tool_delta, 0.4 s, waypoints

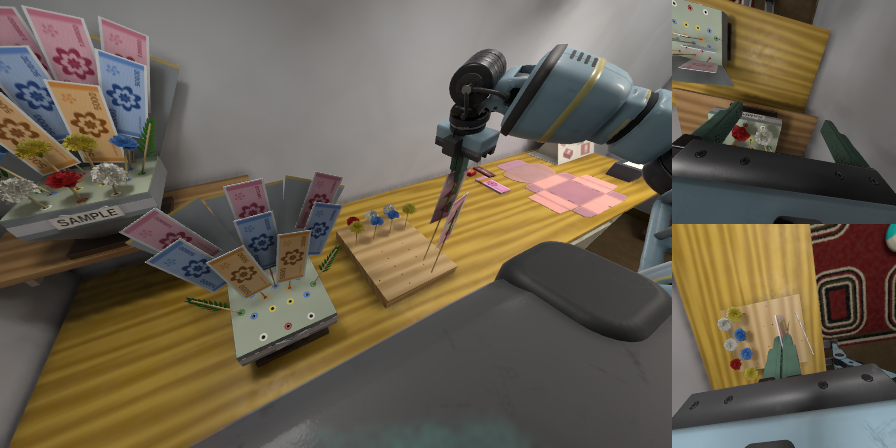R 291 268 483, 22 97 12, 47 0 -88, 0. L -535 79 201, 0 100 0, -90 -1 -43, 110. Base. Head -26 41. Camera 650, 0 66 75, 100 0 0

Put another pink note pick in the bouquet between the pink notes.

R478492466514499457499 L500500500501500499500 B500500500 E500500
